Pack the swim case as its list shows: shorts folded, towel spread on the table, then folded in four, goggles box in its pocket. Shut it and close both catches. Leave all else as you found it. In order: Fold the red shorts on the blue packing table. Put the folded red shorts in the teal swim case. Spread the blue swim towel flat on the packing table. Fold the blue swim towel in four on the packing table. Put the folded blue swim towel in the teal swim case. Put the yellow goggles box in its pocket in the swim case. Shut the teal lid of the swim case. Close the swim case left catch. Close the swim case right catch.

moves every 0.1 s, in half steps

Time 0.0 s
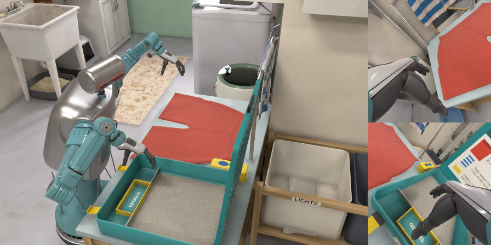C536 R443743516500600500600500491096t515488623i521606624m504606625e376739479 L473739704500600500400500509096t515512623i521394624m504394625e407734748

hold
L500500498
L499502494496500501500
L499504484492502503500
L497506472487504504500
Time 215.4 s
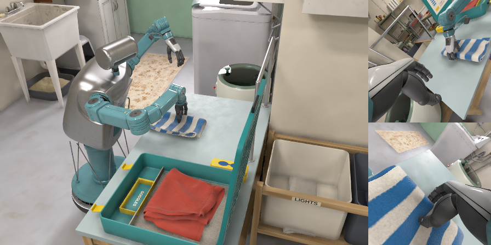C536 R484773640495599486532515594045t515516624i521576625m504577625e440726565 L478723706500600500428500569050t515486625i521421626m504421626e446708786

R497504496t500504500m500495500
R497506494m500495500
R497506494t500504500i500495500m500495500
R499506494t501507500m500495500
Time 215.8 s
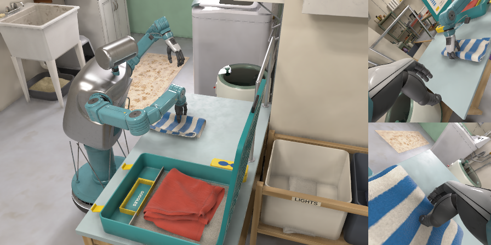C536 R483774639496599486532515594037t514520624i521571625m504571626e439726565 L478723706500600500428500569050t515486625i521421626m504421626e446708786

R499506494t501509500i500495500m500495500
R499506492t500506500i500495500m500494500
R497506494t500499500i500495500m500494500
R497506494i500494500m500494500
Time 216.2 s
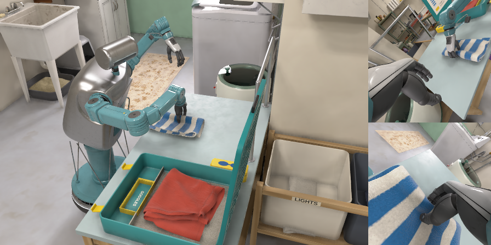C536 R483774639496599486532515594028t515523624i521567626m504565626e438726564 L478723706500600500428500569050t515486625i521421626m504421626e446708786

R497508494i500494500m500494499
R497506492i500494499m500493499
R499506492i500493499
R499506492t501508499i500494498m500497499
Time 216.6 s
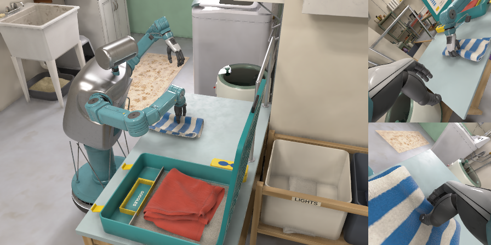C536 R483774638496599486532514594024t515522624i521561625m504560626e438726563 L478723706500600500428500569050t515486625i521421626m504421626e446708786

R499506492t502522495i499486495m500494497
R497506492t503534489i499479491m500489495
Rt504534487i499479491m500488495
Rt504531487m501489495
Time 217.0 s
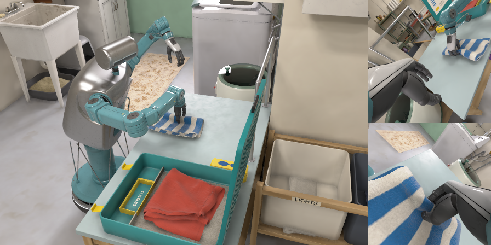C536 R482774636495599486532515594011t515530623i521555624m504557624e437726562 L478723706500600500428500569050t515486625i521421626m504421626e446708786

Rt504531487i498481491m501489495
Ri500479491m501488495
R502506500t504531487
Ri500478490m501487495
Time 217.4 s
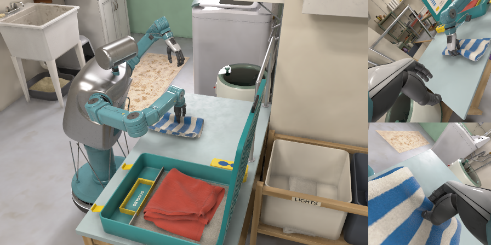C536 R482774637495599486532515594010t514531623i521555624m504556625e437726562 L478723706500600500428500569050t515486625i521421626m504421626e446708786

Rt505533487i498478490
Rt506532487i498478490m500487495
Rm500487494
Rt506533486i497477489m500486494
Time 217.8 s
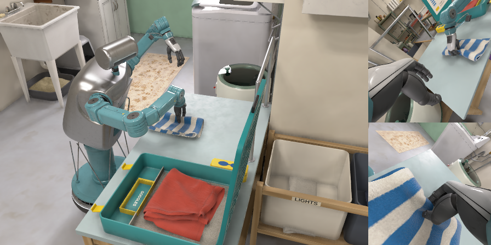C536 R482774637495599486532514594007t513532623i521553625m504554625e437726562 L477723706500600500428500569050t515486625i521421626m504421626e446708786

Rt506535485i498477488m501486493
hold
Ri498476489m501486493
R499502496i498476488
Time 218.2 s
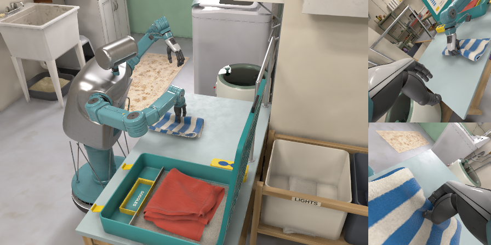C536 R482773637495599486532514594007t513531623i521552625m504553626e437726562 L478723706500600500428500569050t515486625i521421626m504421626e446708786

R499492494i498476488m503486493
R498482490t506536484i498476488m500485493
R498470488502500498500
R496464487
